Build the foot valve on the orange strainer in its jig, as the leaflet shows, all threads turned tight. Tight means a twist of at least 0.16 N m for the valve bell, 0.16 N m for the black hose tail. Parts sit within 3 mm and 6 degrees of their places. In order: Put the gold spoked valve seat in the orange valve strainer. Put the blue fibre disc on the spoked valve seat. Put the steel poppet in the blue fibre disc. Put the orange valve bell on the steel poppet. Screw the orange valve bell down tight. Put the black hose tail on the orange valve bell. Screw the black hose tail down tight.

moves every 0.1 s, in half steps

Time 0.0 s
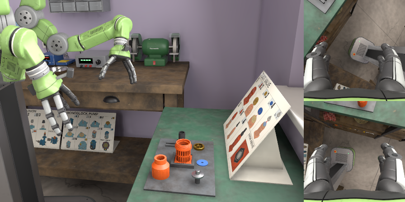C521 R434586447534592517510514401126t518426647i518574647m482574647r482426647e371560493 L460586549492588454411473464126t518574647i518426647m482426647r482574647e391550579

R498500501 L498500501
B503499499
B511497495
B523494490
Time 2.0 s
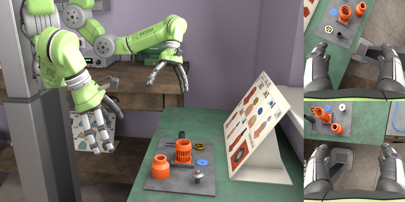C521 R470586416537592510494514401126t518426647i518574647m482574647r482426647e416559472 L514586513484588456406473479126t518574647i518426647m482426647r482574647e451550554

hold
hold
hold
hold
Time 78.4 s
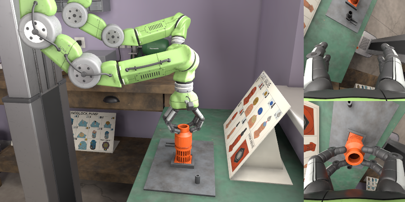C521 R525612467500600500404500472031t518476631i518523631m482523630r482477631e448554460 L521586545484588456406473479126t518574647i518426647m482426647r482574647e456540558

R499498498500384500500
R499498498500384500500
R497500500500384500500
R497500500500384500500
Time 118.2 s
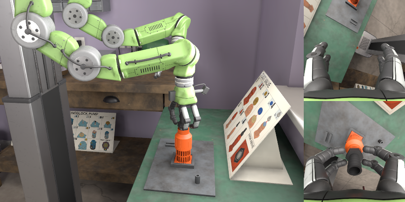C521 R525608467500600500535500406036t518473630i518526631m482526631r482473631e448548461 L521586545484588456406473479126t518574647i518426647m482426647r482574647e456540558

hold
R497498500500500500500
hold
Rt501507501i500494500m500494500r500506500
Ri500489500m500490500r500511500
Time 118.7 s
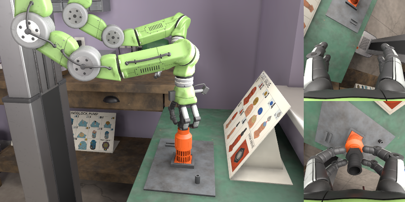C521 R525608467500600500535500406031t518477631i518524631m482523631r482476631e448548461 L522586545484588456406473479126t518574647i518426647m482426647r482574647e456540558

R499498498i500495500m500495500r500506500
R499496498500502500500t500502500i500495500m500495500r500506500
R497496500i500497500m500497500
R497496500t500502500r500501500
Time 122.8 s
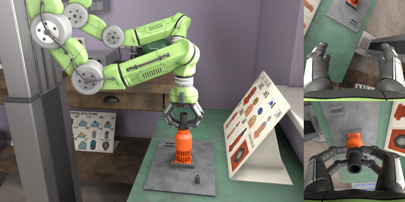C521 R525607467500600499598500478026t519478631i518520631m482520631r482479631e449559461 L522586545484588456406473479126t518574647i518426647m482426647r482574647e456540558

R497500500500408500500t499495500i500507499m500507499r500493499
R497500500500388500500r500495499
R497498500500384500500
R498498501500384500500i500501500
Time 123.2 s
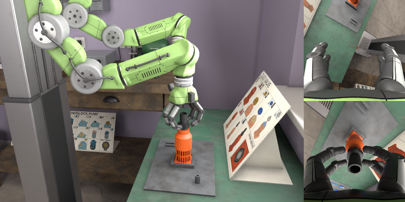C521 R524607467500600499582500557036t518473631i518526631m482526630r482474631e448558461 L521586545484588456406473479126t518574647i518426647m482426647r482574647e456540558

R500500500500384500500
R499500498500384500500t500501500
R497498500500386500500
R497498500498386501500
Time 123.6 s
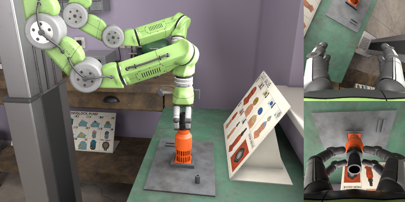C521 R524608467500600500508500600036t518474631i518526631m482526630r482474631e448557461 L522586545484588456406473479126t518574647i518426647m482426647r482574647e456540558

R497498500498384501500
R497498500500384500500
R499500498500384500500
R499500498500386500500
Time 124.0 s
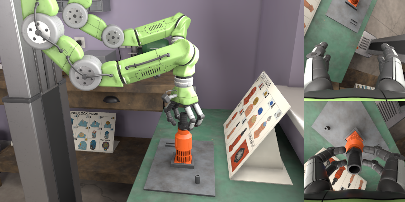C521 R525608467500600500436501577036t518474631i518526631m482526630r482474631e448556461 L522586545484588456406473479126t518574647i518426647m482426647r482574647e456540558

R497498500500384500500
R497498500500384500500
R497498500498386501500
R497500500498384501500
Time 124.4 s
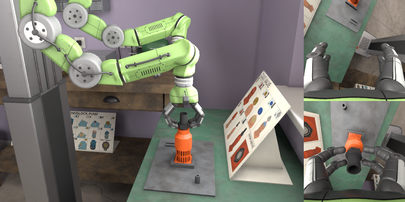C521 R524607467500600499401500489036t518474631i518526631m482526630r482474631e448554461 L522586545484588456406473479126t518574647i518426647m482426647r482574647e456540558

R500500500500384500500
R499498498500384500500
R497498500500384500500
R497498500500384500500
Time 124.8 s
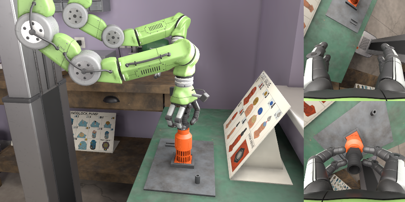C521 R525607467500600499446499416036t518474631i518526631m482526630r482474631e448552461 L522586545484588456406473479126t518574647i518426647m482426647r482574647e456540558

R497500500500384500500
R497500500500384500500
R499498498500394500500
R497498500500434500500
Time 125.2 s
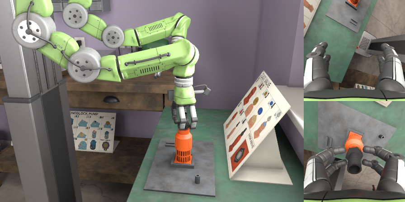C521 R525607467500600499523499403036t518474631i518526631m482526630r482474631e447549461 L521586545484588456406473479126t518574647i518426647m482426647r482574647e456540558

R500498500500476500500
hold
hold
R497498500t500502500i500497500m500497500r500503500
R497496500500502500500t500508500i500492500m500492500r500508500
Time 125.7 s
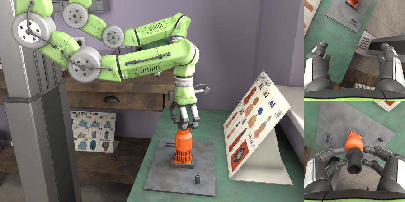C521 R525607467500600499528499404035t518475631i518526631m482526630r482474631e448549461 L522586545484588456406473479126t518574647i518426647m482426647r482574647e456540558

Rt501500500i500499500m500499500r500501500
Rt500503499i500494498m500495498r500505498
R497498500502502499500t500501500i500496500m500497500r500504500
R497496500502510499500m500496500
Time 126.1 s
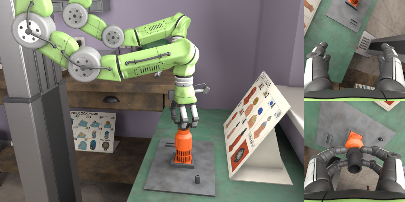C521 R524607467500600500527500404025t518479630i518520630m482521629r482480630e447549460 L522586545484588456406473479126t518574647i518426647m482426647r482574647e456540558

R499498498500550500500t500503500i500496501m500496501r500504501
R499500498500594500500t500504500i500501500m500496500r500503500
R497500500500614500500t500500499i500499499m500499499r500501499
R497500500500616500500t500503498i500493497m500494497r500506497
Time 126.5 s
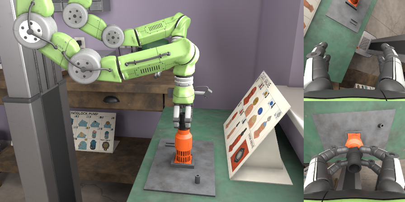C521 R525607467500600500468500405021t518481631i518518631m482519631r482483631e448551460 L521586545484588456406473479126t518574647i518426647m482426647r482574647e456540558

R497500500500616500500t500506496i500487494m500488494r500512494
R497498500500618500500t500509496i500486493m500486493r500514493
R497500500500616500500
R497500500499618498500
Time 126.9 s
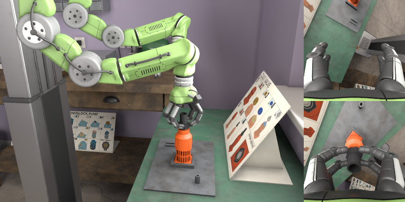C521 R524607467500600500407500464020t518480630i518517630m482518630r482483630e448553461 L522586545484588456406473479126t518574647i518426647m482426647r482574647e456540558

R499500498499618498500
R499500498500616500500
R499500498502616499500
R497500500502616499500
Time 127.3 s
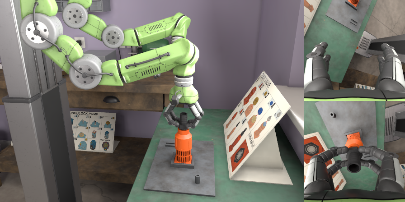C521 R524607467500600499408500540020t518480631i518517630m482518630r482483630e448555461 L521586545484588456406473479126t518574647i518426647m482426647r482574647e456540558

R497500500500618500500
R497500500500618500500
R497500500500618500500
R499500498500618500500
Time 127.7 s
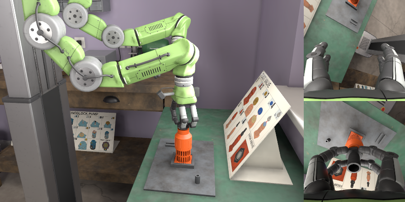C521 R525607467500600499485501599020t518480631i518517630m482518630r482483630e448557461 L522586545484588456406473479126t518574647i518426647m482426647r482574647e456540558

R496500498502616499500
R496500498502616499500
R499500498500618500500
R499500498500616500500
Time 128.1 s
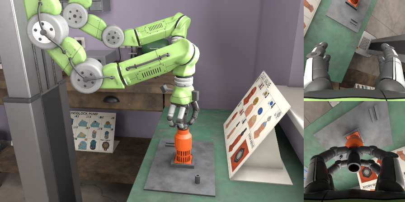C521 R525607467500600500568500574020t518480631i518517630m482518630r482483630e449558461 L521586545484588456406473479126t518574647i518426647m482426647r482574647e456540558

R497500500500616500500
R497500500499616498500
R497500500499618498500
R496500498502610499500
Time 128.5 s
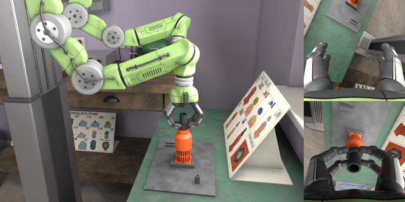C521 R525607467500600499600500494020t518480631i518517630m482518630r482483630e449559461 L522586545484588456406473479126t518574647i518426647m482426647r482574647e456540558

R497500500502568499500
hold
R497500500
hold
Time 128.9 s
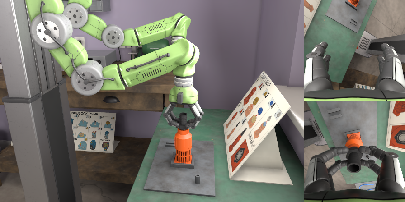C521 R524607467500600500594500465020t518480631i518517630m482518630r482483630e449560461 L522586545484588456406473479126t518574647i518426647m482426647r482574647e456540558

Rt500506497i500490495m500489495r500511495
Rt500502499i500496499m500496499r500504499
R497500500500502500500t500499500i500501500m500501500r500499500
Rt500498500
Rt500497500i500502500m500502500r500497500
Rt500497500i500503500m500503500r500497500
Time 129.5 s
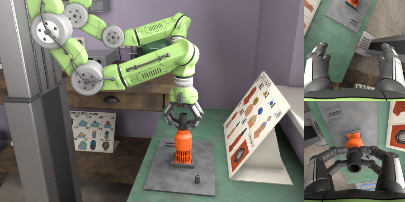C521 R524607467500600500593500464023t518479631i518518630m482520630r482482631e449560461 L522586545484588456406473479126t518574647i518426647m482426647r482574647e456540558

R499500498500494500500t500495500i500508500m500506500r500493500
R499498498500456500500i500509500m500507500r500493500
R499498498500414500500i500506500m500504500r500495500
R497498500500394500500i500502500
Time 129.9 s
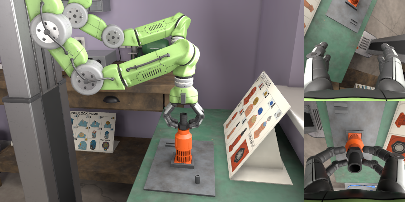C521 R524608467500600500600500497036t518474631i518526630m482526630r482475631e449559461 L522586545484588456406473479126t518574647i518426647m482426647r482574647e456540558

R498498501499392498500
R498500501500390500500
R499498498500390500500
R499498498500390500500
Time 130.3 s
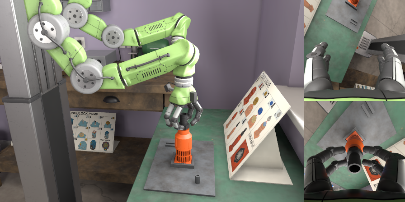C521 R524607467500600500570500572037t518473631i518526630m482526630r482474631e449558461 L521586545484588456406473479126t518574647i518426647m482426647r482574647e456540558

R497498500500392500500
R497498500500392500500
R499498498500390500500
R497500500498390501500
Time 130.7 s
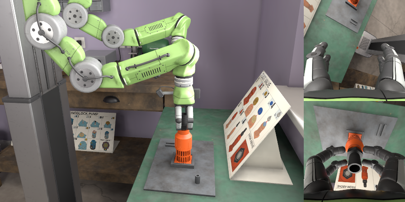C521 R524607467500600500494500600037t518473631i518526630m482526630r482474631e448557460 L522586545484588456406473479126t518574647i518426647m482426647r482574647e456540558

R498500501500392500500
R497500500500390500500
R499498498500392500500
R499498498500390500500
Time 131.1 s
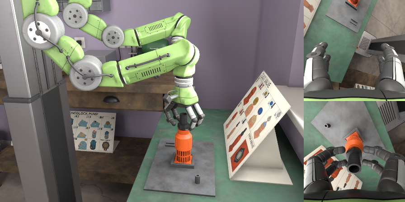C521 R524608467500600500429500570036t518473631i518526630m482526630r482474631e448556460 L522586545484588456406473479126t518574647i518426647m482426647r482574647e456540558

R497498500500390500500
R497498500500392500500
R497500500500392500500
R497500500500392500500
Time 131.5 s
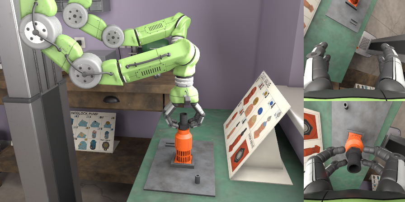C521 R524608467500600500401500485036t518473631i518526630m482526630r482474631e448554460 L522586545484588456406473479126t518574647i518426647m482426647r482574647e456540558

R499498498500390500500
R500498500500390500500
R497500500500392500500
R497498500502390499500
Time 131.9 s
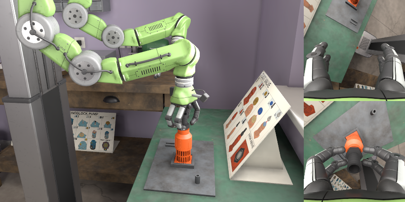C521 R524608467500600499445499416036t518473631i518526630m482526630r482474631e448552461 L522586545484588456406473479126t518574647i518426647m482426647r482574647e456540558

R497498500500392500500
R497498500500392500500
R499498498500398500500e500482500 Le502502499
R499500498500436500500
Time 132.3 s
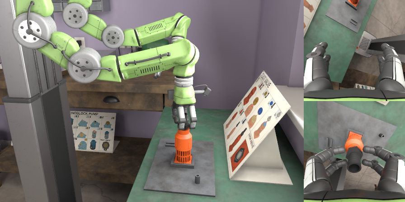C521 R524607467500600499523499403036t518473631i518526630m482526630r482474631e448549460 L521586545484588456406473479126t518574647i518426647m482426647r482574647e456540558

hold
hold
hold
Rt500504500i500497500m500497500r500503500
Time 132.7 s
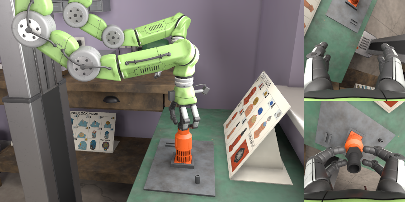C521 R525608467500600499532499405036t518474631i518526630m482526630r482474631e448548460 L522586545484588456406473479126t518574647i518426647m482426647r482574647e456540558

Rt500507500i500492500m500492500r500508500
Rt500506500i500490500m500490500r500505500
R498498501i500495500m500495500r500505500
Ri500495500m500495500r500505500
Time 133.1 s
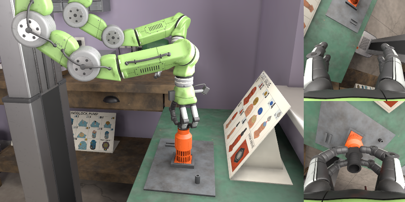C521 R525607467500600499531499405022t518480631i518518631m482518631r482481631e448548460 L521586545484588456406473479126t518574647i518426647m482426647r482574647e456540558

R497498500500510500500t500501500i500499500
R497498500500550500500t500503500m500499500r500501500
R497498500502594499500t500504500
R497500500500614497500t500503498i500494497m500494497r500506497
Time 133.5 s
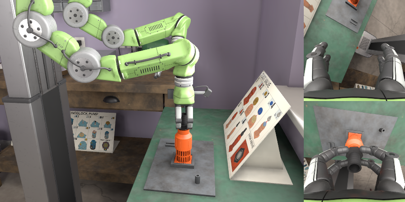C521 R524607467500600500484500401020t518482631i518518631m482518631r482482631e448549460 L522586545484588456406473479126t518574647i518426647m482426647r482574647e456540558

R497500500500618500500t500505496i500488494m500487494r500512494
R497500500500616500500t500508494i500484491m500483491r500516491
R497498500500616500500r500516492
R497498500500618500500i500485492m500484492
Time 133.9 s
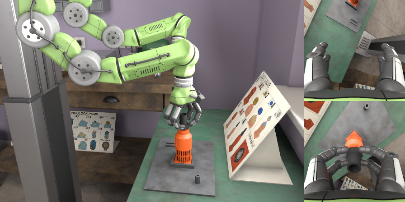C521 R524608467500600500413500451020t518481630i518517631m482517631r482482631e448552460 L522586545484588456406473479126t518574647i518426647m482426647r482574647e456540558

R499498498500618500500
R499500498499616498500
R497500500499616498500
R497500500500618500500
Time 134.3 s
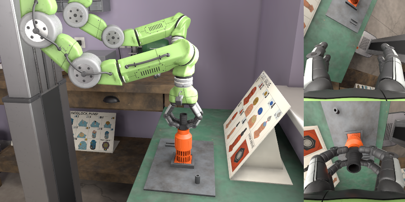C521 R524608467500600500407500536020t518481631i518517631m482517631r482482631e448554461 L521586545484588456406473479126t518574647i518426647m482426647r482574647e456540558

R499500498500618500500
R499500498500618500500
R497500500500616500500
R497500500500616500500
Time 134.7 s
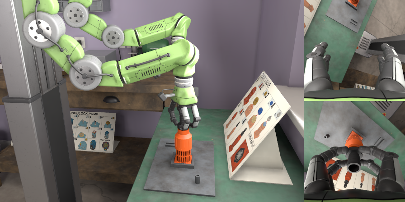C521 R525608467500600500470500595020t518481631i518517631m482517631r482482631e448556461 L522586545484588456406473479126t518574647i518426647m482426647r482574647e456540558

R497500500500616500500
R496500498500618500500
R496500498500618500500
R497500500500616500500
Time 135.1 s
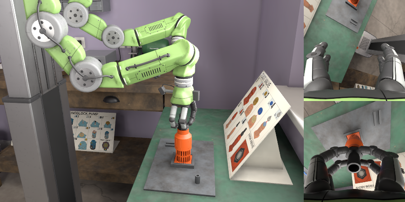C521 R524608467500600500555500584020t518481631i518517631m482517631r482482631e448557461 L522586545484588456406473479126t518574647i518426647m482426647r482574647e456540558

R497500500500616500500
R497500500500618500500
R497500500500618500500
R497500500502618499500
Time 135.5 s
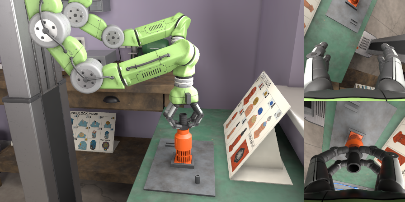C521 R525608467500600499600500510020t518481631i518517631m482517631r482482631e449558461 L522586545484588456406473479126t518574647i518426647m482426647r482574647e456540558

R497500500502610499500
R497500500500568500500
hold
R497500500500504500500t500507496i500487494m500487493r500514493
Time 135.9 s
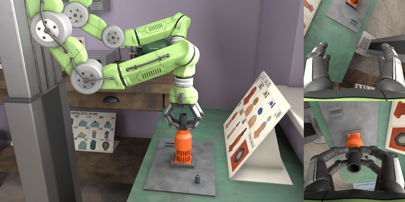C521 R524608467500600499595500469020t518481631i518517631m482517631r482482631e449559461 L522586545484588456406473479126t518574647i518426647m482426647r482574647e456540558

Ri500489495m500488494r500512494
Ri500487494m500487493r500514493
Rt500506496i500490495m500489494r500511494
Rt500502499i500496499m500496499r500504499
Rt500499500i500501500m500501500r500499500
Rt500498500
R497500500500502500500t500497500i500502500m500502500r500497500
Rt500497500i500503500m500503500r500497500
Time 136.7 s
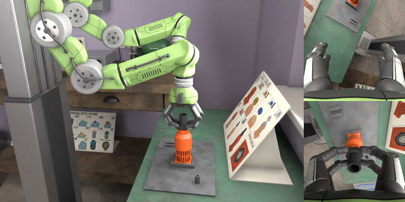C521 R524608467500600500595500468023t518479631i518518631m482518631r482481631e448559461 L522586545484588456406473479126t518574647i518426647m482426647r482574647e456540558

R498498501500494500500t500495500i500507500m500507500r500494500
R498498501500452500500t500495500i500509500m500509500r500494500
R499498498500408500500t500497500i500506500m500506500
R499498498500388500500i500502500
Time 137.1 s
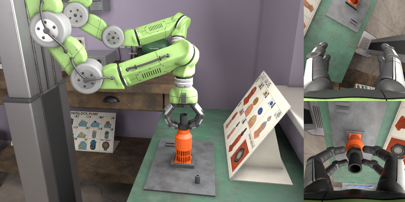C521 R524608467500600500600500492035t518474631i518525631m482525631r482475631e449558461 L522586545484588456406473479126t518574647i518426647m482426647r482574647e456540558

R499500498500384500500m500500499
R497500500500384500500
R497498500500384500500
R497498500500384500500r500500499
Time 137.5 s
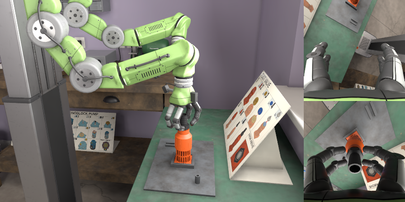C521 R524608467500600500561500579036t518474631i518526631m482526630r482474631e448557461 L522586545484588456406473479126t518574647i518426647m482426647r482574647e456540558

R500498500500384500500
R500498500500384500500
R497500500498384501500
R497500500498384501500
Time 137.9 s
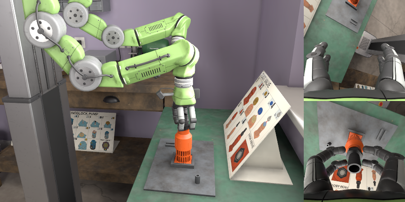C521 R524608467500600499478501597036t518474631i518526631m482526630r482474630e448556461 L522586545484588456406473479126t518574647i518426647m482426647r482574647e456540558

R497498500500384500500
R497498500500386500500
R499498498500384500500
R497500500500384500500
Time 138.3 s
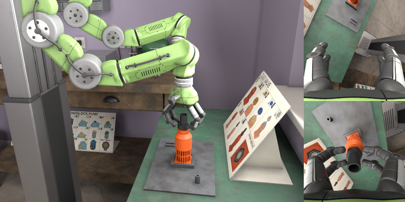C521 R524608467500600499416500555036t518474631i518526631m482526630r482474630e448554461 L522586545484588456406473479126t518574647i518426647m482426647r482574647e456540558

R497500500500384500500
R497498500500384500500
R497498500500384500500
R499498498500384500500
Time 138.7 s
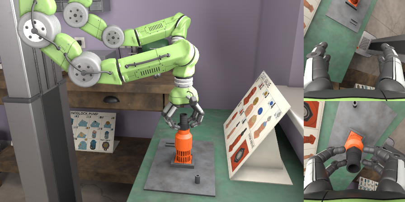C521 R524608467500600500409500459036t518474631i518526631m482526630r482474630e448553460 L522586545484588456406473479126t518574647i518426647m482426647r482574647e456540558

R499500498500384500500
R497500500500384500500
R498498501500384500500
R497498500500386500500
